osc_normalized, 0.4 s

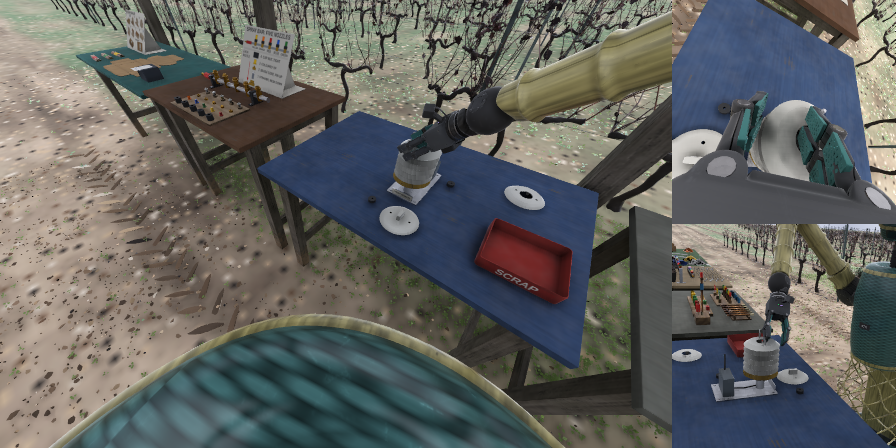R 768 62 202, 43 58 -69, 89 -39 23, 52. Base. Camera 121 30 557, 60 26 -76, 40 -92 0

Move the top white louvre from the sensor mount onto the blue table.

[0.001, -0.002, -0.002, 0.000, 0.000, 0.000, 0.33, 0.000, 0.000, 0.000]
